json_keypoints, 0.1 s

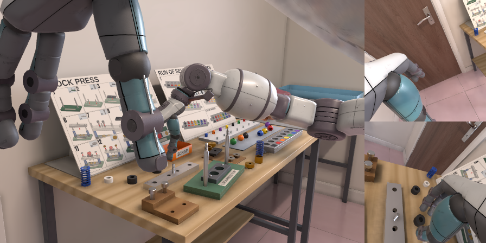R 884 -164 51, 0 -1 -100, 65 76 -1, 34, tips 21 31 153, 34 85 155, 9 86 154. L 598 428 306, 0 0 -100, -100 0 0, 119, tips 22 14 152, 30 -130 154, 6 -130 154. Base. Camera 396 625 387, 45 -86 -24, -88 -47 2
{"right": {"points": [884.6, -163.2, 171.3, 866.8, -184.7, 51.5, 901.9, -143.3, 51.2], "thumb": [21.4, 30.7, 153.4], "index": [33.8, 85.1, 154.7], "middle": [8.8, 85.6, 154.3]}, "left": {"points": [598.3, 428.2, 426.3, 528.7, 428.2, 306.4, 667.7, 428.3, 306.2], "thumb": [21.5, 13.6, 151.9], "index": [29.9, -129.6, 153.6], "middle": [5.8, -130.2, 154.5]}, "base": [0.0, 0.0, 0.000]}

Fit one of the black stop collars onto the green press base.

{"right": {"points": [885.9, -161.6, 168.5, 868.2, -183.1, 48.7, 903.4, -141.7, 48.4], "thumb": [21.3, 30.4, 153.4], "index": [33.7, 85.1, 154.8], "middle": [8.8, 85.9, 154.3]}, "left": {"points": [598.3, 428.3, 426.3, 528.6, 428.2, 306.4, 667.6, 428.3, 306.2]}, "base": [0.2, 0.0, 0.000]}
